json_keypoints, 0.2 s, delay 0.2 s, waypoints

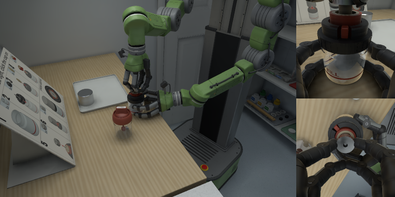R 512 -19 116, 0 0 -100, -99 -13 0, 19, tips 18 -17 145, 18 18 146, -18 5 141, -18 -5 141. L 511 -37 30, 75 -64 -14, -65 -76 0, 57, tips 18 35 145, 18 -39 147, -18 -39 147, -18 35 145. Base. Camera 962 533 571, -55 -61 -58, -74 68 -1
{"right": {"points": [511.5, -20.1, 235.6, 531.5, -16.9, 115.7, 492.5, -22.0, 115.5], "thumb": [17.8, -17.4, 145.3], "index": [18.4, 17.8, 145.7], "middle": [-18.4, 4.8, 140.8], "ring": [-18.4, -5.0, 140.7]}, "left": {"points": [421.0, 39.9, 47.1, 486.4, -66.5, 30.1, 536.5, -7.8, 30.3], "thumb": [18.2, 34.6, 145.3], "index": [18.4, -38.6, 146.7], "middle": [-18.4, -39.0, 146.5], "ring": [-18.4, 35.3, 145.2]}, "base": [0.0, 0.0, 0.000]}

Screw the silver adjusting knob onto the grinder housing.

{"right": {"points": [519.5, -20.7, 235.9, 532.2, -24.6, 116.0, 508.0, -16.2, 115.9], "thumb": [18.1, 11.0, 130.5], "index": [18.4, -23.2, 121.6], "middle": [-18.4, -20.1, 124.8], "ring": [-18.4, 19.8, 124.7]}, "left": {"points": [421.9, 41.5, 46.2, 490.7, -60.4, 29.7, 531.9, -13.4, 29.9], "thumb": [18.2, 3.4, 135.1], "index": [18.4, 7.6, 128.9], "middle": [-18.4, 8.4, 128.5], "ring": [-18.4, -8.6, 128.2]}, "base": [0.2, -0.5, 0.001]}
